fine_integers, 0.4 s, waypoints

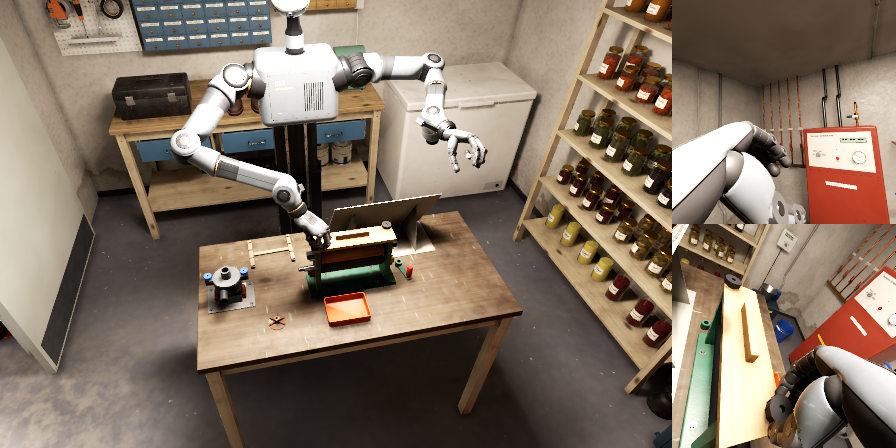R 524 -22 249, -1 -1 -100, 63 78 -1, 24, tips 15 25 123, 25 67 124, 6 64 124, -14 42 56. L 591 422 550, 80 -13 -58, -52 -62 -58, 45, tips 17 -16 123, 26 -77 125, 6 -77 125, -13 -40 67. Base. Camera 1579 -203 1288, -73 17 -66, 22 98 1
52356,-2249,24853,-10499,-29585,181,2414,1493,2497,12305,2534,6675,12380,560,6447,12357,-1352,4239,5647,59118,42217,55019,-22717,11827,-12559,4462,1724,-1613,12341,2632,-7742,12468,560,-7709,12479,-1312,-4045,6684,0,0,0

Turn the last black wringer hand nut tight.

52400,-1857,24828,-21595,-22989,-44,918,1996,4001,12004,2534,6178,12280,560,6153,12262,-1329,4166,5685,59069,42424,54970,-22736,11811,-12575,4490,1752,-1582,12322,2628,-7744,12466,560,-7704,12483,-1314,-4044,6694,3,0,5
